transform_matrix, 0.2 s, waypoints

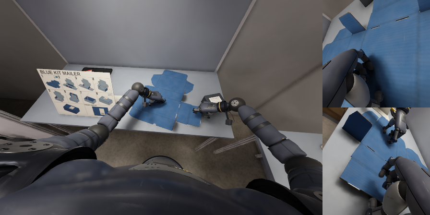R 479 -189 32, 3 13 -99, 18 97 14, 30, tips 16 16 107, 16 78 107, 6 44 74, -10 40 66, -22 39 60. L 535 110 -1, 1 0 -100, -42 91 0, 30, tips 14 -16 107, 16 -79 107, 6 -43 74, -10 -40 66, -21 -39 60. Base. Camera 116 11 670, 51 8 -86, 16 -99 0
right matrix: -0.983 0.179 0.031 0.479 0.181 0.974 0.134 -0.189 -0.006 0.137 -0.991 0.032; gripper: 0.030; thumb: 0.016 0.016 0.107; index: 0.016 0.078 0.107; middle: 0.006 0.044 0.074; ring: -0.010 0.040 0.066; little: -0.022 0.039 0.060
left matrix: -0.909 -0.416 0.007 0.535 -0.416 0.909 0.005 0.110 -0.008 0.001 -1.000 -0.001; gripper: 0.030; thumb: 0.014 -0.016 0.107; index: 0.016 -0.079 0.107; middle: 0.006 -0.043 0.074; ring: -0.010 -0.040 0.066; little: -0.021 -0.039 0.060
base: 0.000 0.000 0.000

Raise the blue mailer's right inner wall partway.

right matrix: -0.983 0.178 0.035 0.481 0.181 0.966 0.186 -0.182 0.000 0.189 -0.982 0.010; gripper: 0.029; little: -0.021 0.040 0.058
left matrix: -0.910 -0.414 -0.002 0.533 -0.414 0.910 -0.002 0.106 0.003 -0.001 -1.000 -0.007; gripper: 0.031; thumb: 0.016 -0.015 0.108; index: 0.016 -0.078 0.108; middle: 0.007 -0.043 0.074
